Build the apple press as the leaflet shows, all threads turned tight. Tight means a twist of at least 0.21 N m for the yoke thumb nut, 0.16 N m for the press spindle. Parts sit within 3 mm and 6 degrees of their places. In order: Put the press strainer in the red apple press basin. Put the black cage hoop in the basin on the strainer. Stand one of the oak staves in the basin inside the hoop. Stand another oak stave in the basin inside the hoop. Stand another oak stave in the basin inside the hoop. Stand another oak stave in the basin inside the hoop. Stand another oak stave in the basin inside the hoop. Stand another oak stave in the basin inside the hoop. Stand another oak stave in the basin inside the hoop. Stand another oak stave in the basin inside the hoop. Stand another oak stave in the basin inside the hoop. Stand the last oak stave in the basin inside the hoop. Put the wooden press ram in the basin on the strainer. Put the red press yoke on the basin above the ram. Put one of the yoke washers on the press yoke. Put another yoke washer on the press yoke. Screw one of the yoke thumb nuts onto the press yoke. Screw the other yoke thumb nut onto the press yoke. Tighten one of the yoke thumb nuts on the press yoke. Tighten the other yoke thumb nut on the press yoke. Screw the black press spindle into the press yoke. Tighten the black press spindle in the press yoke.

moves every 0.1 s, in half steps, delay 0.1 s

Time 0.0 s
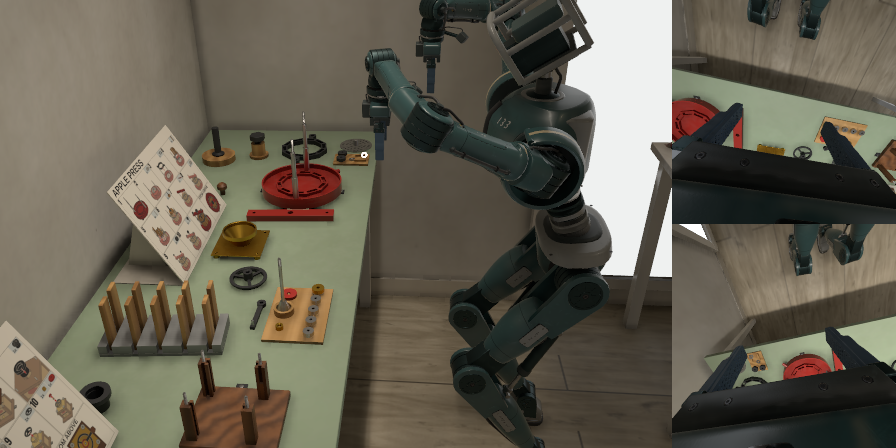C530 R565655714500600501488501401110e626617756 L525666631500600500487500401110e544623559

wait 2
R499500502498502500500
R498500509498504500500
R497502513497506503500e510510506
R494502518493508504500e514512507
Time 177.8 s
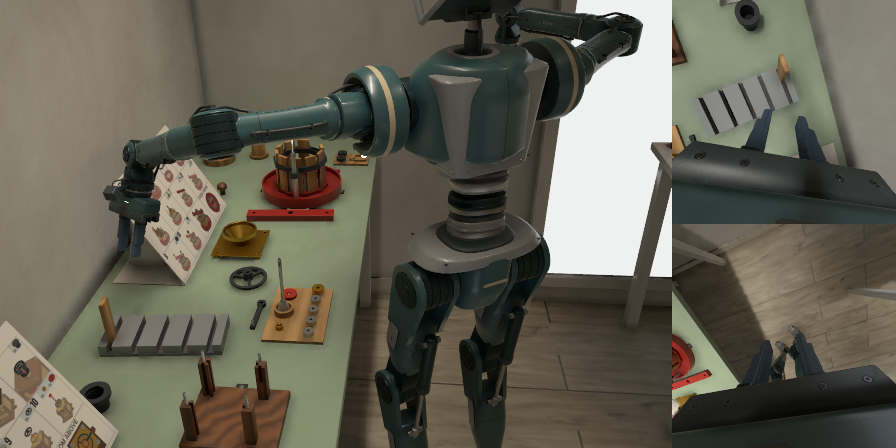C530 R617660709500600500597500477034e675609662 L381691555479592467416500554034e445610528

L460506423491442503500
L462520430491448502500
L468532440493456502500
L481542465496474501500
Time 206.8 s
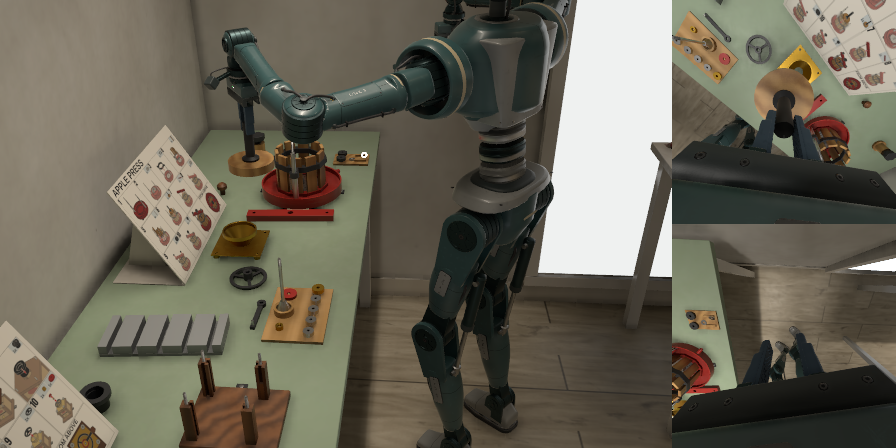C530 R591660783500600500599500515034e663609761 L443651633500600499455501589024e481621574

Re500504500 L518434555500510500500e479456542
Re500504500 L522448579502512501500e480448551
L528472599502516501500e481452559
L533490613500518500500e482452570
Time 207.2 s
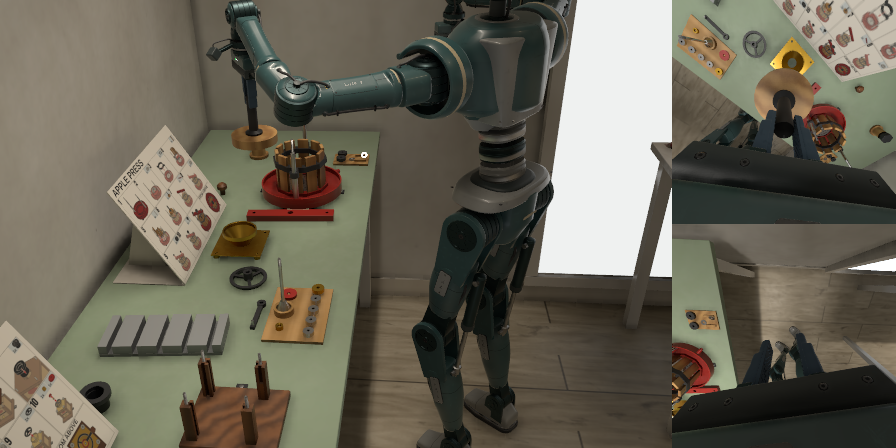C530 R591660783500600500599500515034e663610761 L446638644500600499462501592024e477614583

L535498617500518500500e485456580
L535502617500518500500e488470585
L535502617500518500500e492482593
L535502617500520500500
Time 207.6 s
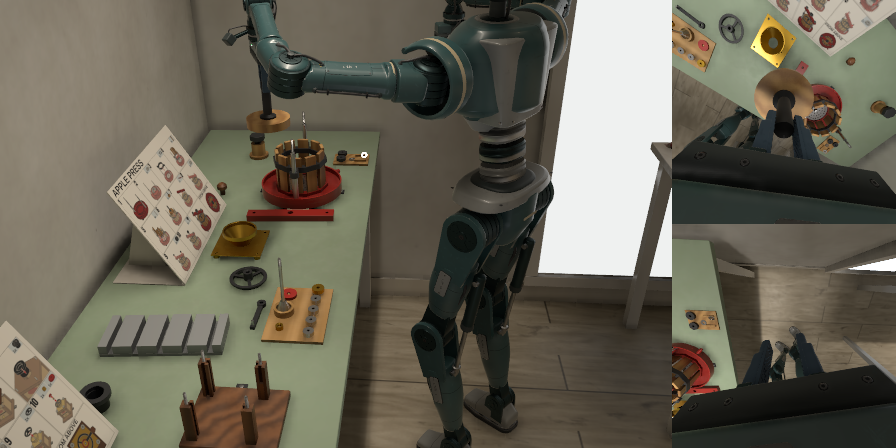C530 R591660783500600500599500515034e663610761 L454638672500600499476501597024e473604605

L533504616502520501500
L533504616502520501500
L533504616500520500500
L534518611500520500500
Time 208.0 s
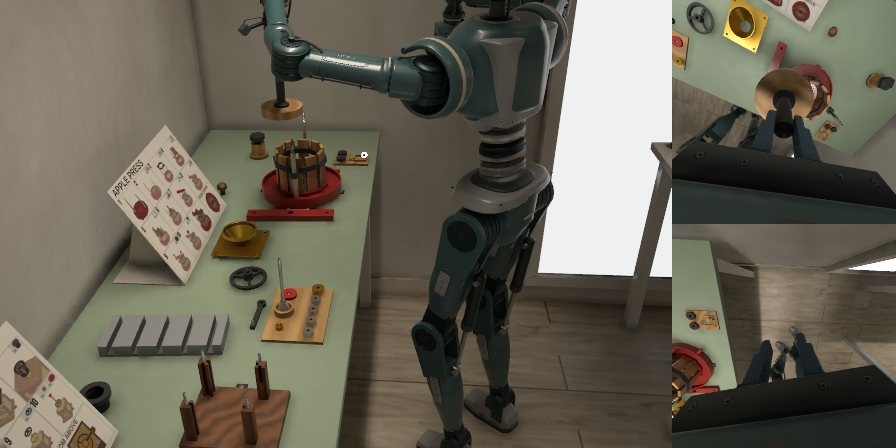C530 R591660783500600500599500515034e663610761 L460639694500600499489501599024e474603622

L530542603500518500500
L523572577500516500500
L512596546500516500500
L502608520500514500500
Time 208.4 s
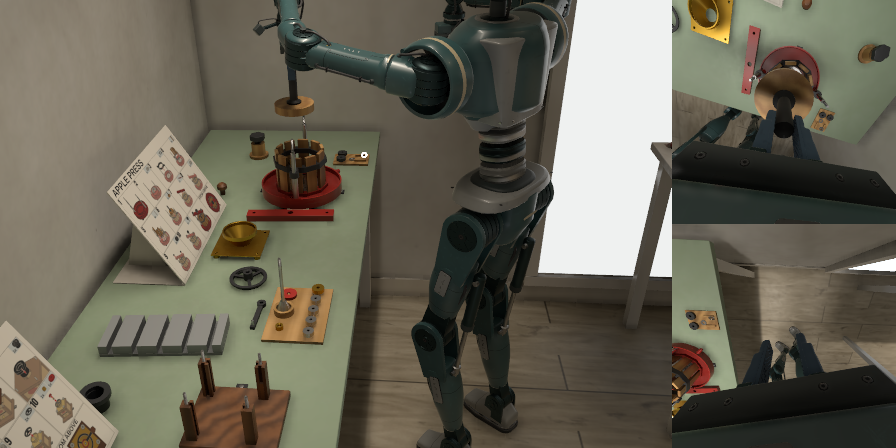C530 R592660783500600500599500515034e663610761 L467648716500600499503501600024e480606643

L499604504500510500500
L500586497500506500500
L500562497500504500500
L501534498
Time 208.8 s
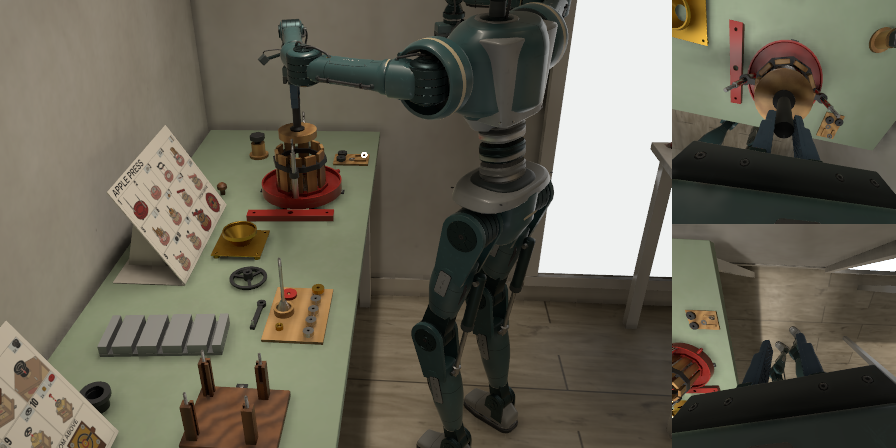C530 R591660783500600500599500515034e663610761 L467670718500600499511501599024e480617644

L501512498
hold
hold
hold
L502504501502500501500
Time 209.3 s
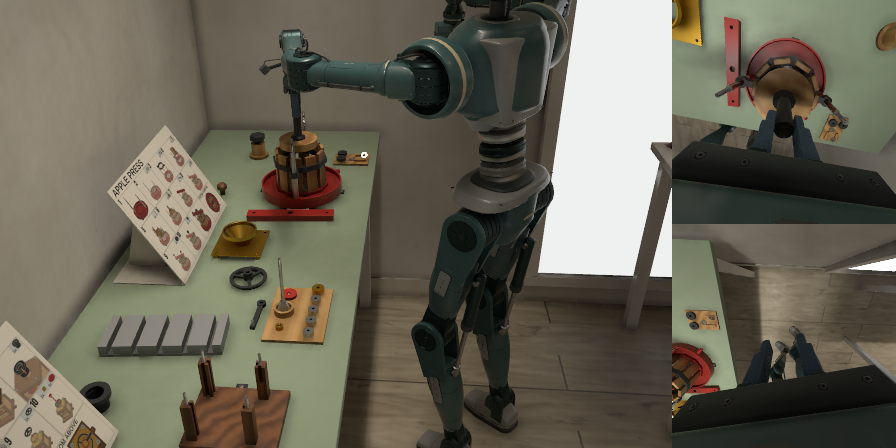C530 R591660783500600500599500515034e663610761 L468675718500600499512501599024e480619644

L503514502
L502524501
L502526501501500498500
L500528500
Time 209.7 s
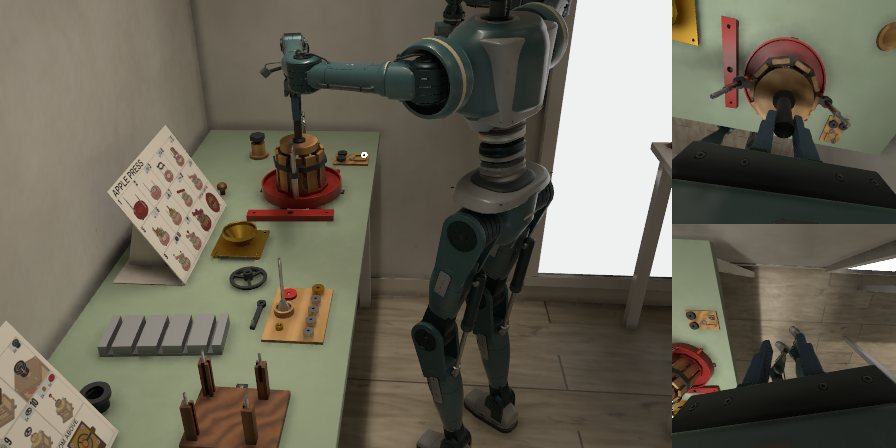C530 R591660783500600500599500515034e663610761 L468679718499600500512500599024e480621644

L500530500
L501546498
L501560498
L500566500
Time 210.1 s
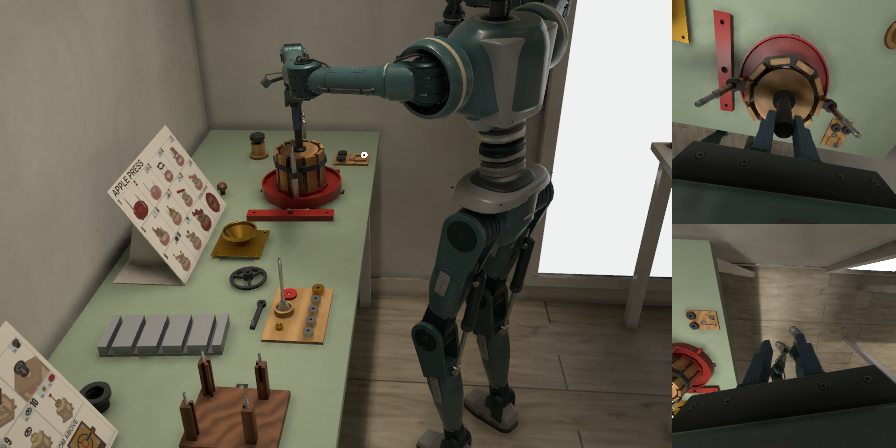C530 R591660783500600500599500515034e663610761 L468687718500600501512499599024e480625644

L500562500
L502552501
L500540500
L500524500
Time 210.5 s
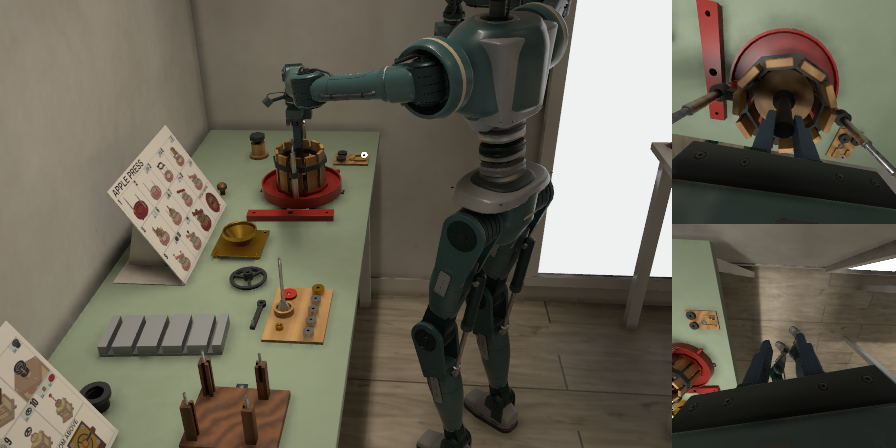C530 R591660783500600500599500515034e663610761 L468701718500600500512500599024e482631645

L501512498
L502502501
hold
hold
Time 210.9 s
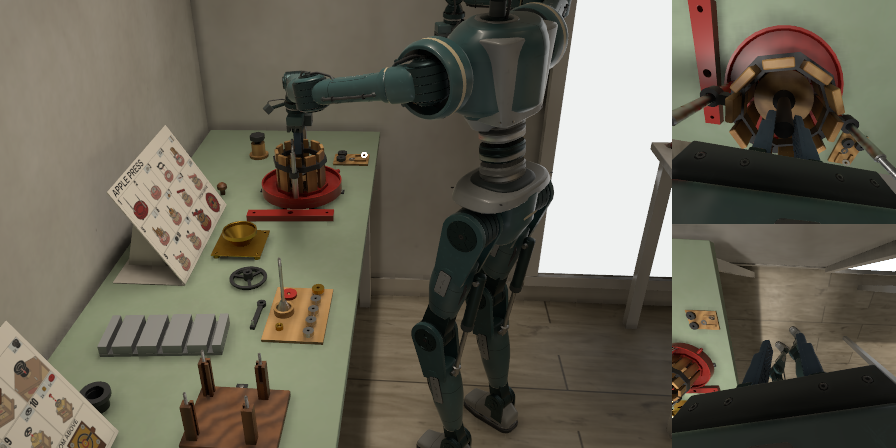C530 R591660783500600500599500515034e663610761 L468705718500600500512500599024e483633646

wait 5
L502494501
hold
hold
hold
L500504500
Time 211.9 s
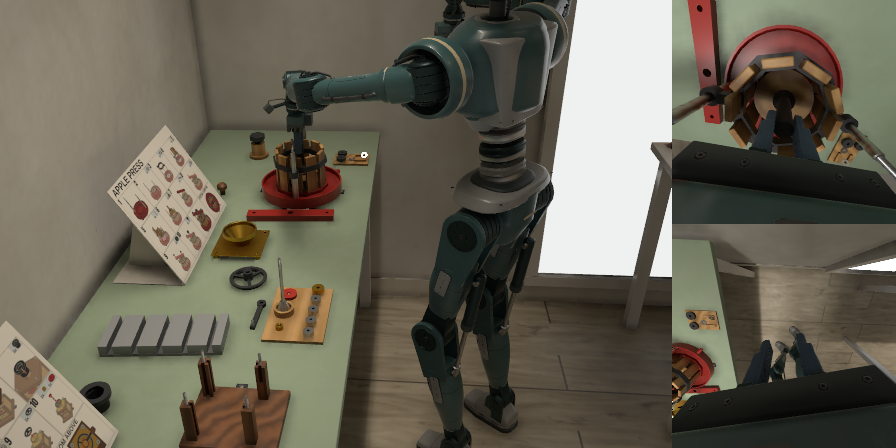C530 R591660783500600500599500515034e663610761 L468705718500600500512500599024e483633646

L500510500500500503500
L501512498
L501508498
L500506500
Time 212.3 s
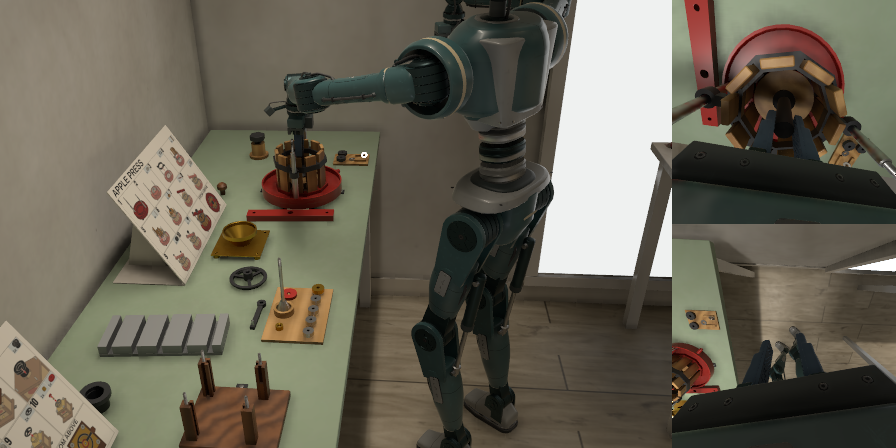C530 R591660783500600500599500515034e663610761 L468707718499600501512500599024e483634646

L500504500
L500502500
hold
hold
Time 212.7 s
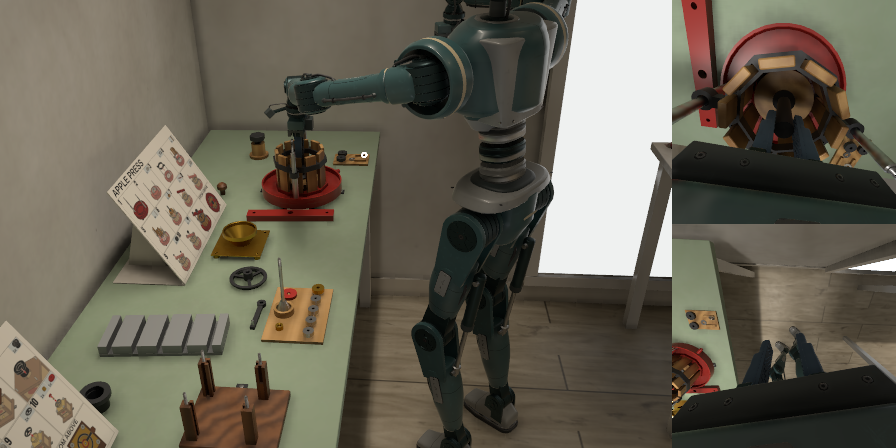C530 R591660783500600500599500515034e663610761 L468709718499600500512500599024e484635647

L500500500500500500539
hold
hold
hold
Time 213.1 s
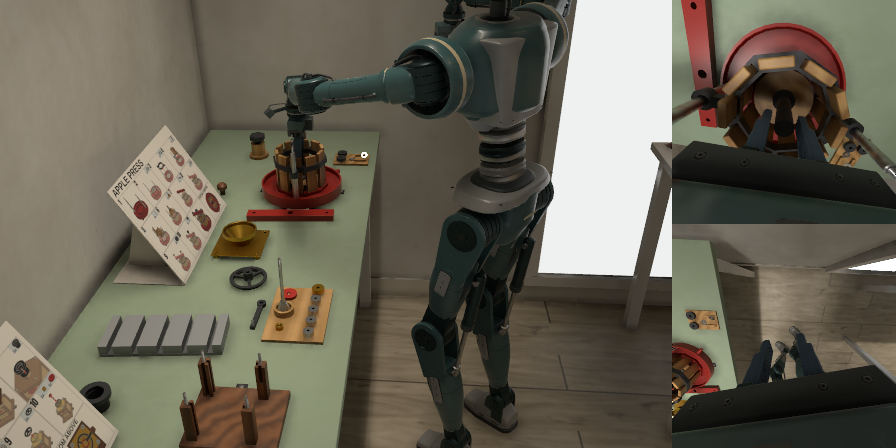C530 R592660783500600500599500515034e663610761 L468708719499600501512500599039e484635647

hold
hold
hold
hold
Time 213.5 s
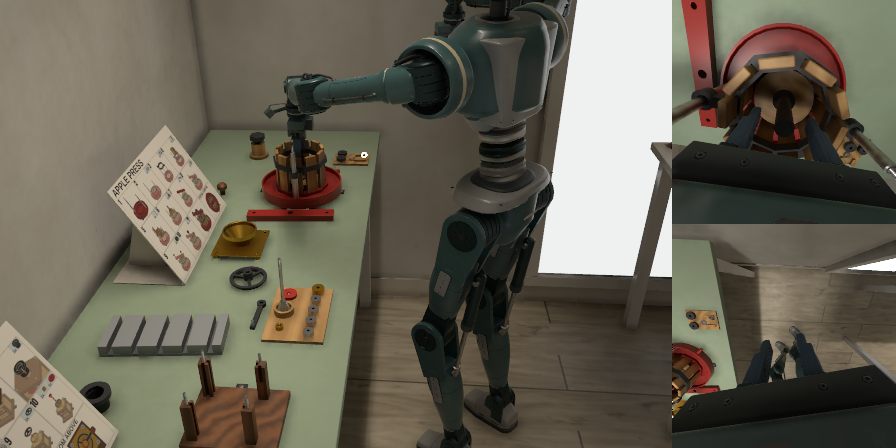C530 R592660783500600500599500515034e663610761 L468709718499600501512500599063e484635647

L500496500
L500472500
L500446500500502500500
L501432498497520500500
L503434500497540500500
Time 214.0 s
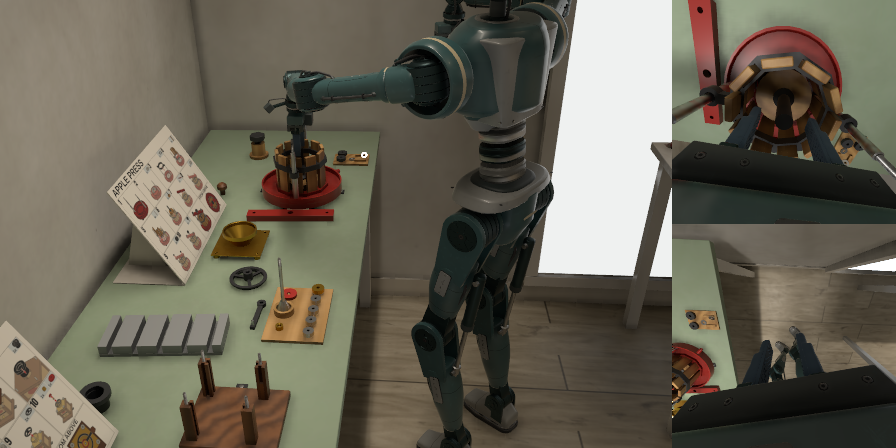C530 R591660783500600500599500515034e663610761 L468703718499600500512500599063e483632646

L500442500497554500500
L498452499497558500500
L500456500496560502500
L500458500496560502500
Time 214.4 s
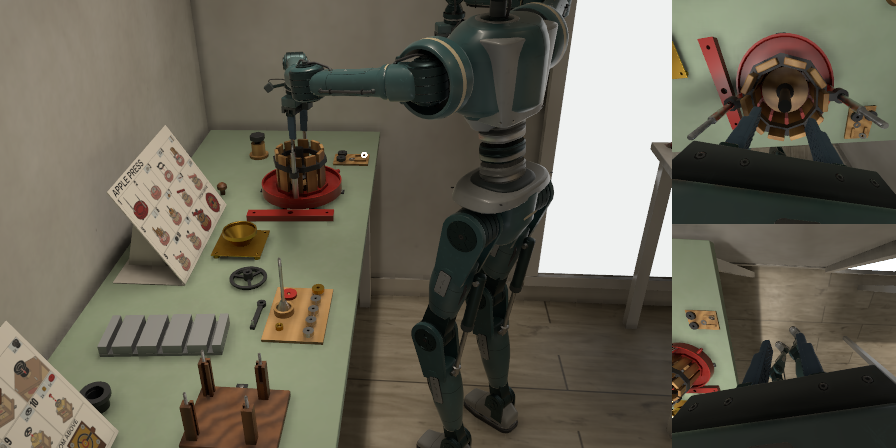C530 R591660783500600500599500515034e663610761 L468689718498600499551502586063e481625645

L500458500496562502500
L498456499498560503500
L500454500498556503500
L499454502498548503500
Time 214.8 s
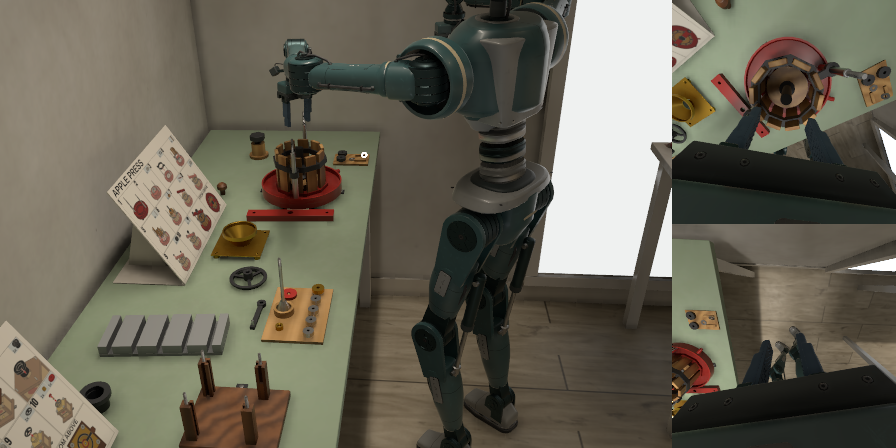C530 R592660783500600500599500515034e663610761 L468681718496600498580505559063e480621645

L500472500499528502500
L500490500500510500500
hold
hold
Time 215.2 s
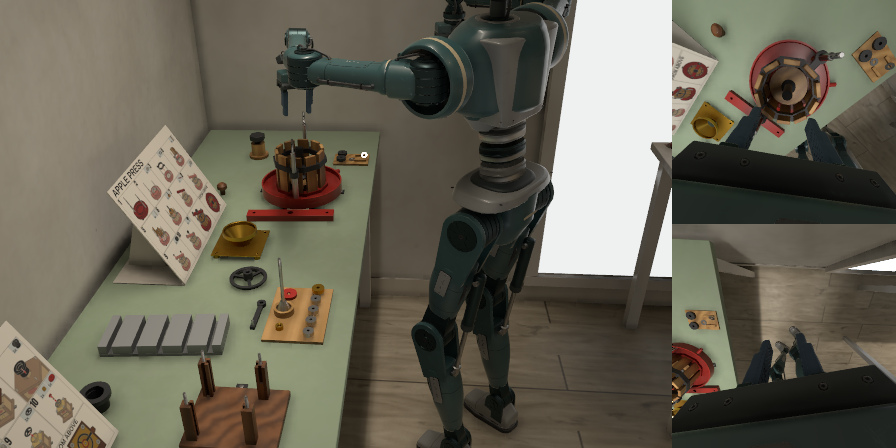C530 R592660783500600500599500515034e663610761 L468675718494600498592506539063e480618644

hold
hold
L498502499
hold
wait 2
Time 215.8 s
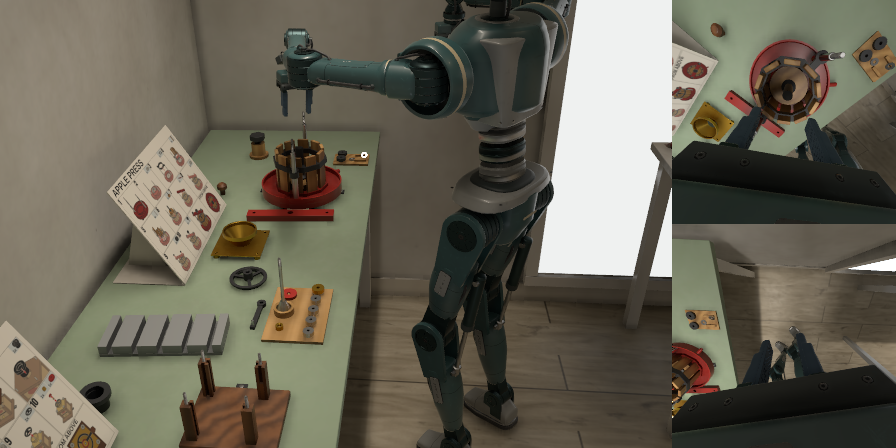C530 R591660783500600500599500515034e663610761 L468675718494600498592506539063e480618644

B501500504
B503501517
L499502502 B506503534
B509505550
B511506560
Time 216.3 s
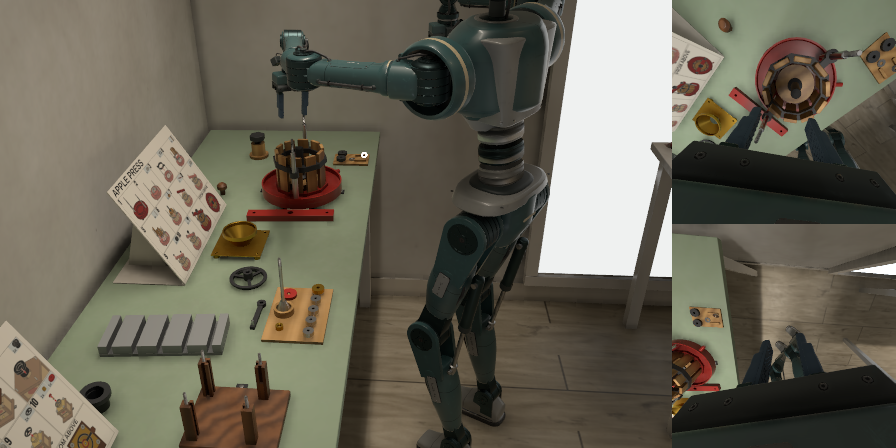C530 R584660783500600500598500520034e656610765 L463675712494600498590507544063e479618639

B512506565
B511506563
B509505555
B507503542
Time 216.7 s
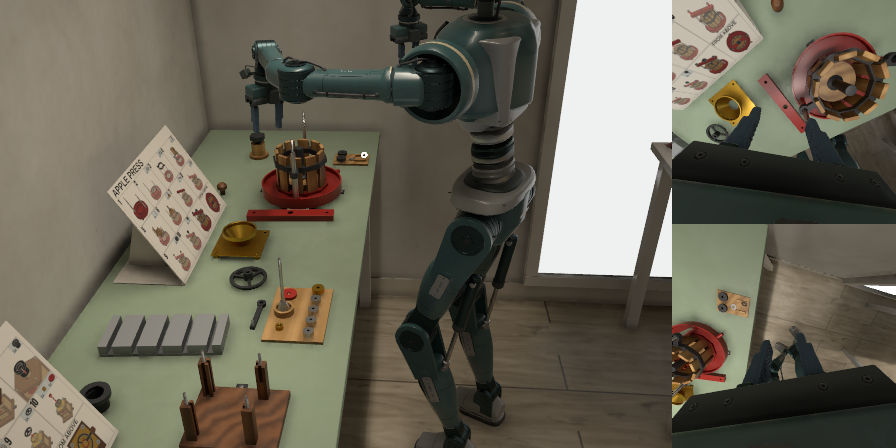C530 R552660779500600500593500538034e627610775 L447675687494600497580506560063e476618618

B505502526
hold
hold
hold
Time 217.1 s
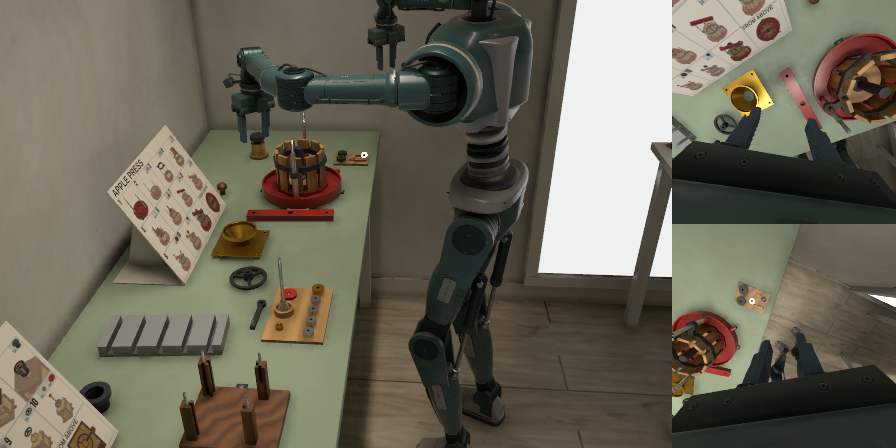C530 R538660775500600500589500546034e612610777 L441675675495600497574506567063e476618608

hold
hold
L500492500498520501500
L500484500498540501500
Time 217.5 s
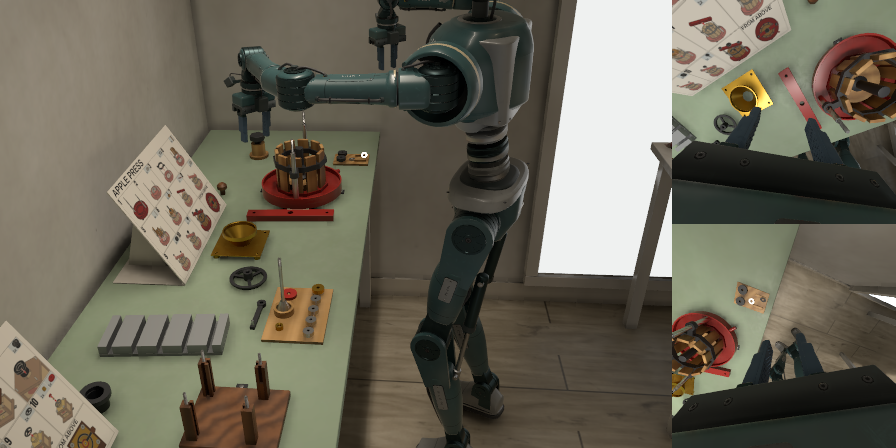C530 R539660775500600500589500545034e613610777 L441675675495600497575506566063e476618609

L498480501499548503500
L498482501499548503500
L498482501498548504500
L500482500499546503500
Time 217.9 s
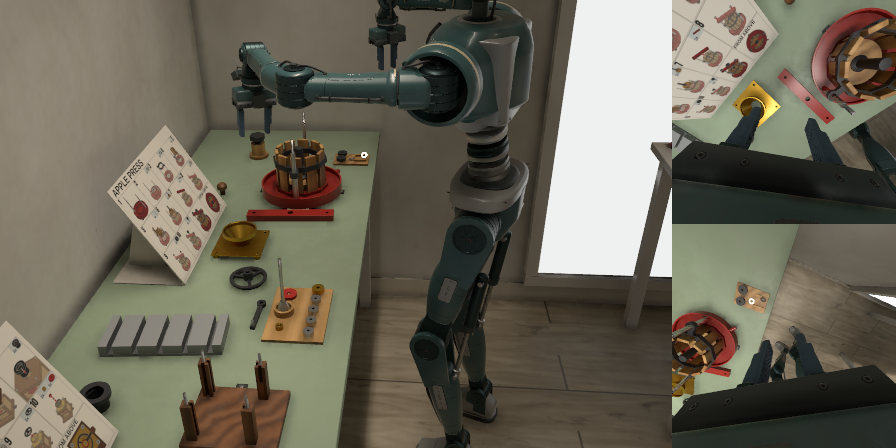C530 R539660775500600500589500545034e613610777 L441671675492600498593509535063e476615607

L500488500498528501500
L500496500500510500500
hold
hold
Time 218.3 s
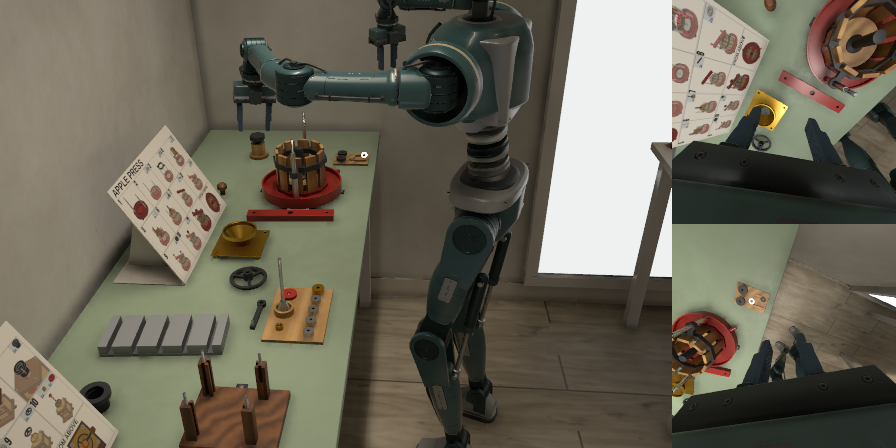C530 R539660775500600500589500545034e613610777 L441669675490600499598510518063e476615606

hold
R500506500e500506500 L500508500e501506502
R500518500e500518500 L500518500e501518502
R500532500e500532500 L500530500e498532501
R500542500e500540500 L500540500e501540502
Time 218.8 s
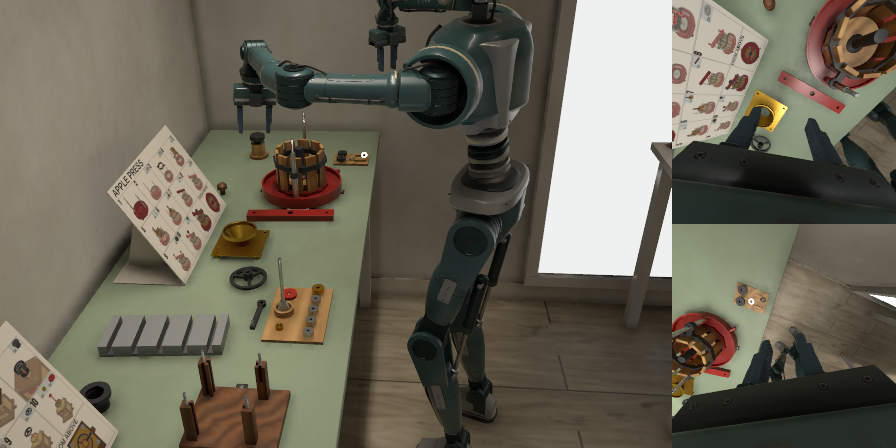C530 R539662775500600500589500545034e613611777 L441671675490600499598510518063e476616606

R500552500e500546500 L500552500e500546500
R500556500e500550500 L500558500e501550502
R500550500e500548500 L500550500e501548502
R500546500e500546500 L500546500e501548502
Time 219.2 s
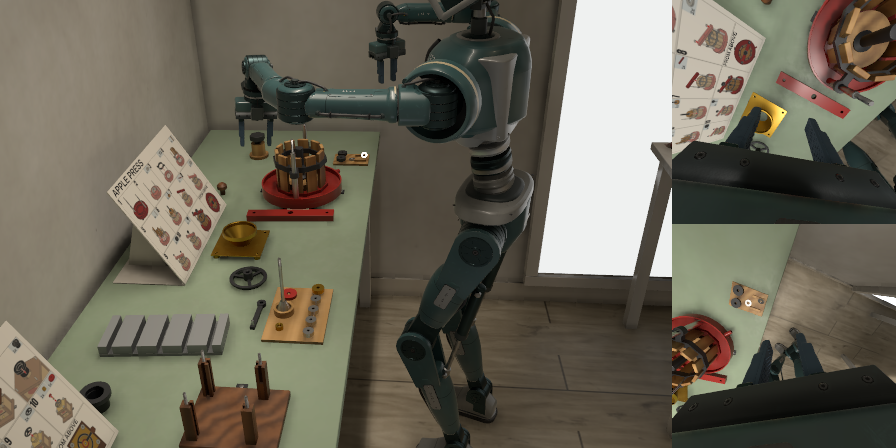C530 R539673775500600500589500546034e613621777 L441682675490600499598510518063e476626606

R500544500e500546500 L500542500e501546502
R500546500e500546500 L500546500e500546500
R500544500e500544500 L500544500e500544500
R500544500e500544500 L500546500e500544500
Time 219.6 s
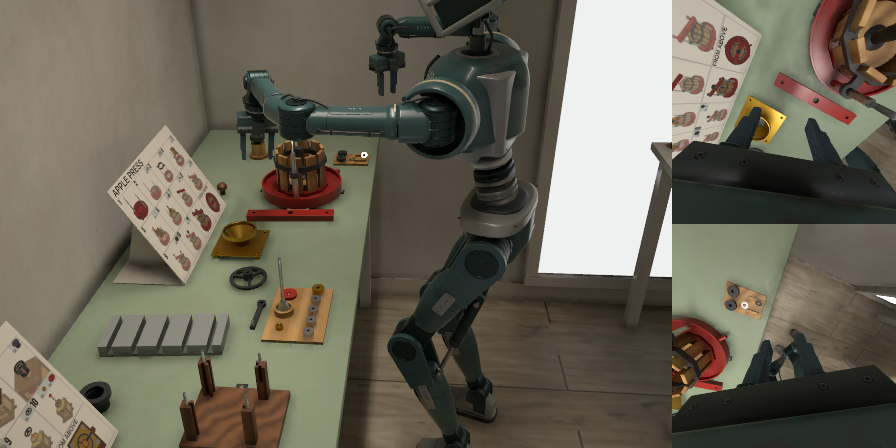C530 R539683775500600500589500545034e613631777 L441691675490600499598510518063e476636606

R500544500e500544500 L500544500e500544500
R500544500e500544500 L500542500e500544500
R500544500e500544500 L500544500e500544500
R500542500e500544500 L500544500e500544500
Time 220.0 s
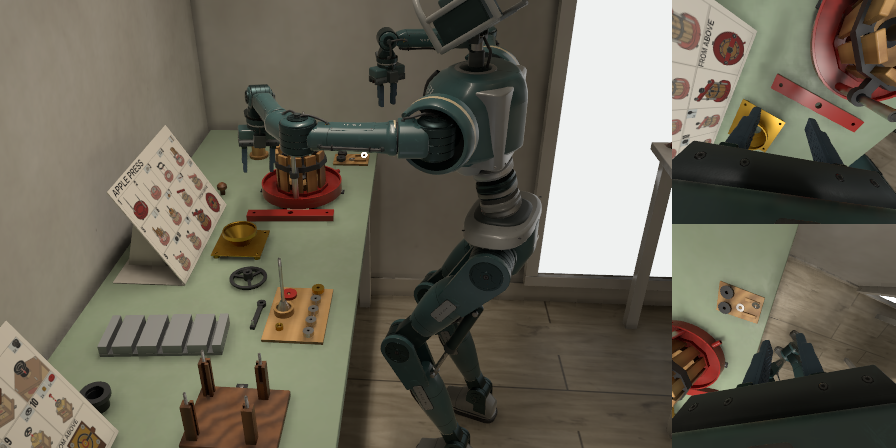C530 R539692775500600500589500545034e613640777 L441701675490600499598510518063e476646606

R500536500e500542500 L500536500e500540500
R500524500e500534500 L500524500e501532502
R500510500e500518500
R500502500 L500502500
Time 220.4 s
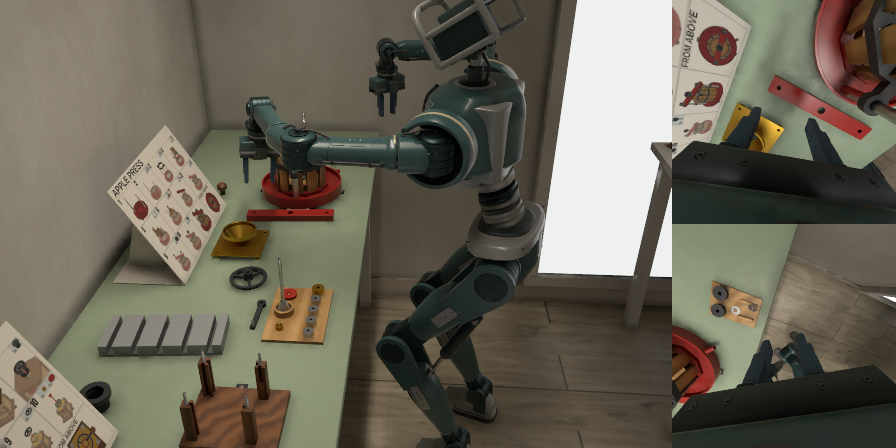C530 R539700775500600500589500545034e613649777 L441709675490600499598510518063e476654606

hold
hold
hold
L515480497
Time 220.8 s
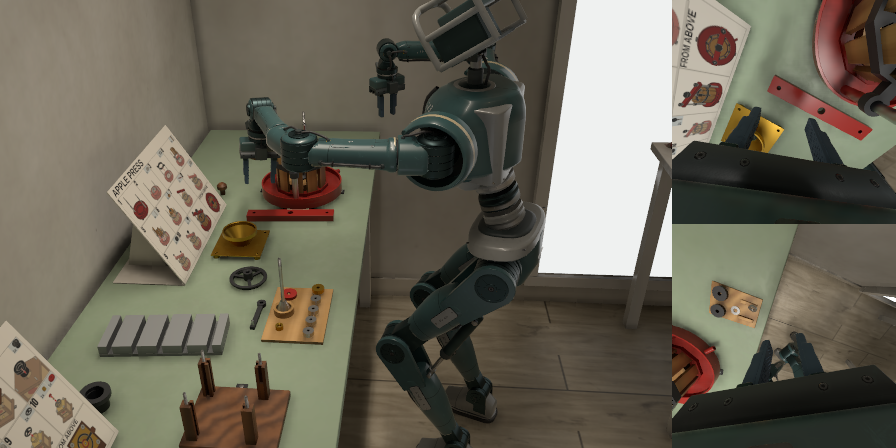C530 R538700775500600500589500545034e613650777 L441709675490600499598510518063e476654606

L534462497
L557468496500508500500
L572492493498518501500
L556506494498536501500
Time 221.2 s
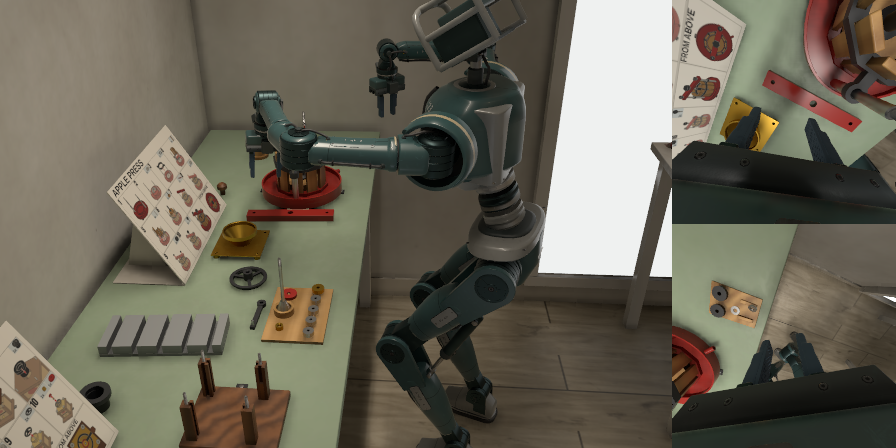C530 R539700775500600500589500545034e613650777 L448704675490600500598510516063e476652603

L532514498499552503500
L517518501499558503500
L513518501499560503500
L508518502499560503500
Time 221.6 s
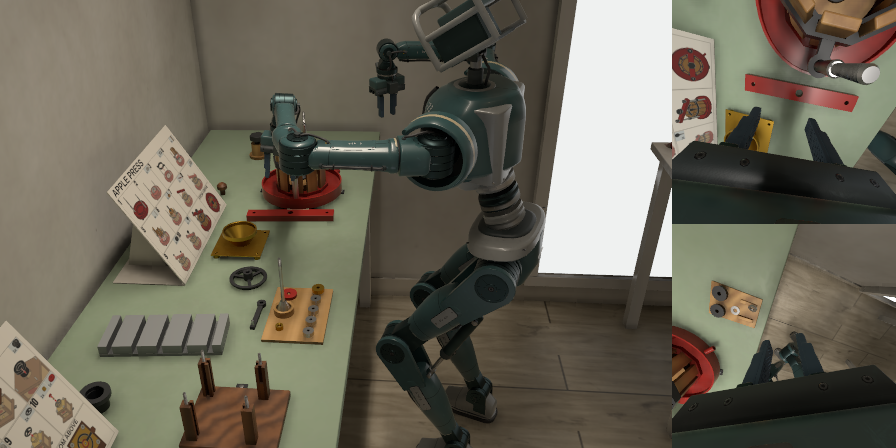C530 R539700775500600500589500545034e613650777 L456706674488599503598512483063e475653598

L508520502502560503500
L506518501502560503500
L506518501502558503500
L507518503501558502500
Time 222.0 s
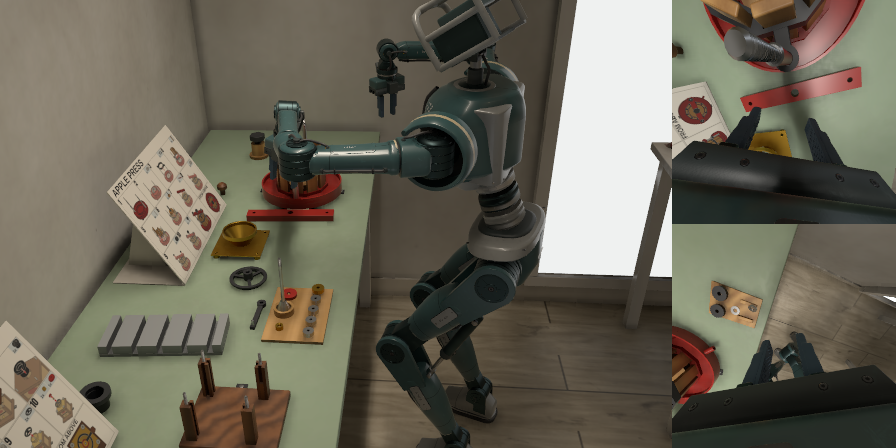C530 R539700775500600500589500545034e613650777 L458710674488599509580515442063e475655595

L506518501501560502500
L504518502504560502500
L504520502504560502500
L504522502503560501500
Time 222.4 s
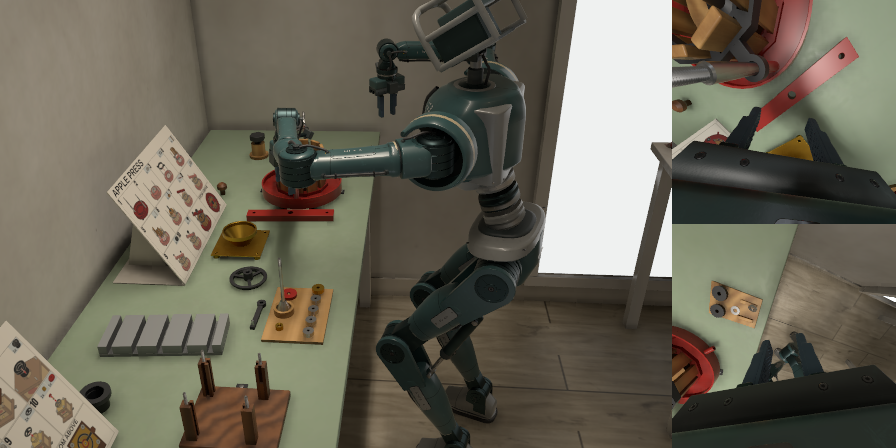C530 R539700775500600500589500545034e613650777 L459713675492598515548517414063e476658592

L504524502503558501500
L503528501503554501500
L503532501503548501500
L503540501503530501500
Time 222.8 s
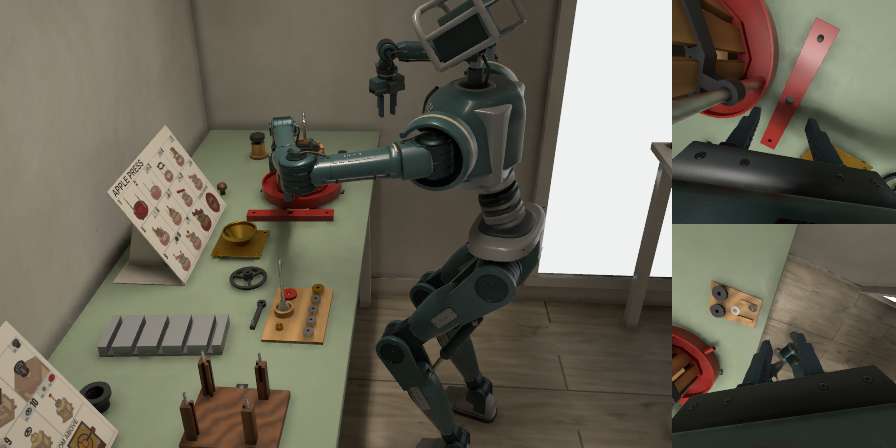C530 R539700775500600500589500545034e613650777 L460719675498598520508520402063e476662590

L503540501
L500526500
hold
L500502500
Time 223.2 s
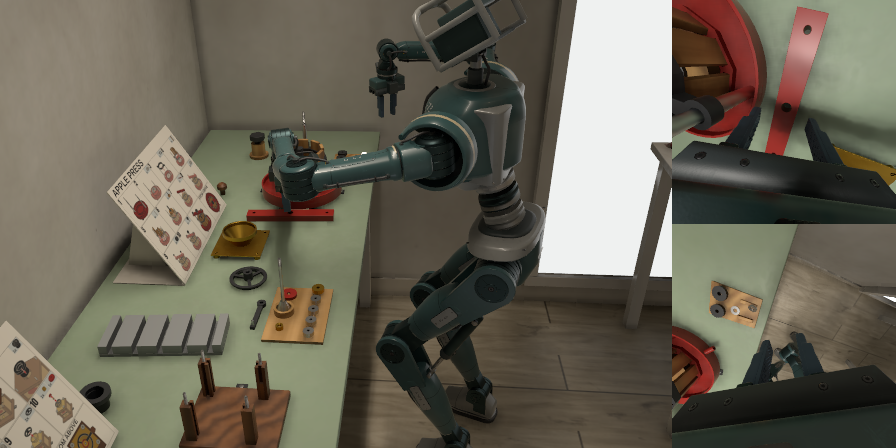C530 R539700775500600500589500545034e613650777 L460726675501598521494521402063e476665590

hold
hold
hold
L501518502499500498500
L501538504
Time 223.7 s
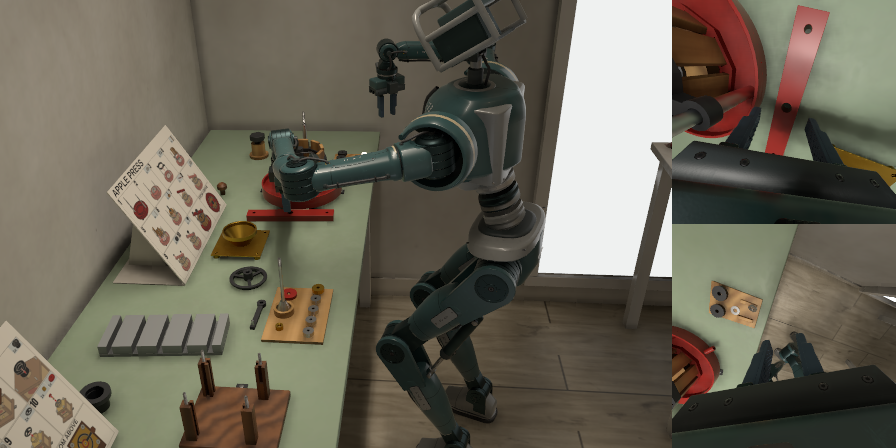C530 R539700775500600500589500545034e613650777 L460726675501598521495521402063e476665590

L501546504499502498500
L501540502
L501530502
L501518502
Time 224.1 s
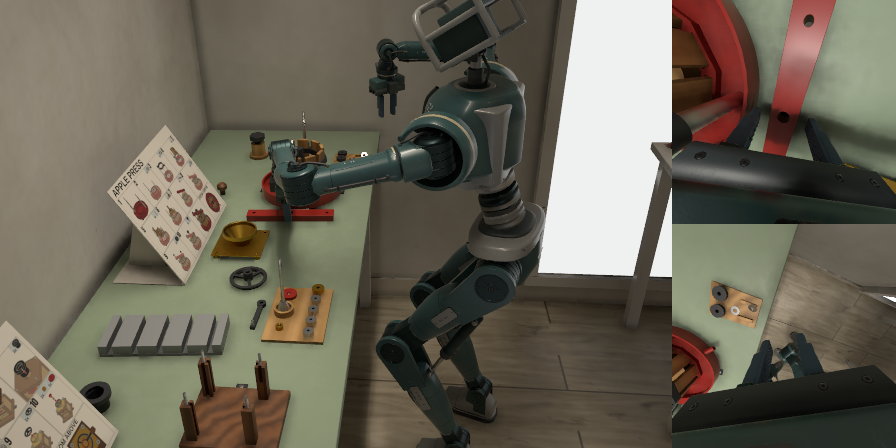C530 R539700775500600500589500545034e613650777 L461736676502598520494520402063e477669592

L500510500
hold
hold
hold
L500498500500500500460
